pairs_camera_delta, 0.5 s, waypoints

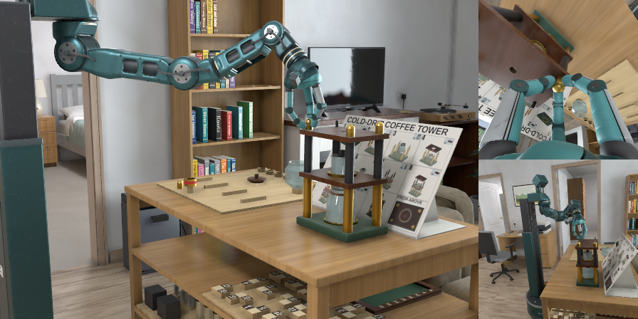R 180 -96 1527, 17 97 18, -67 -3 75, 15, tips 0 -15 152, 14 8 152, -14 8 151. Base. Camera 1273, -1 -98 -18

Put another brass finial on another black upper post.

position x=+0 y=+0 z=+0 grip=+16 thumb thumb_x=+0 thumb_y=-8 thumb_z=+0 index index_x=+7 index_y=+4 index_z=+1 middle middle_x=-7 middle_y=+4 middle_z=+0 | base forward=+0 left=+0 turn_left=+0.0
